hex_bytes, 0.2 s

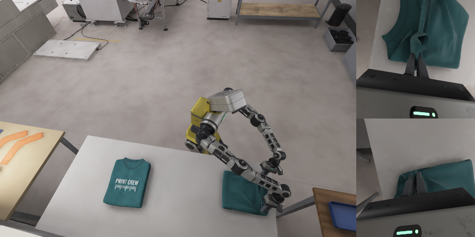R 476 1332 205, -42 83 -37, -91 -38 18, 7. L 520 1329 427, -41 83 -38, -91 -37 18, 7. Base. Camera 1391, -5 81 59, 100 6 0

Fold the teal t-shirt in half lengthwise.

7FE7FA807800800800EF97FC803809800800800EF6800800800
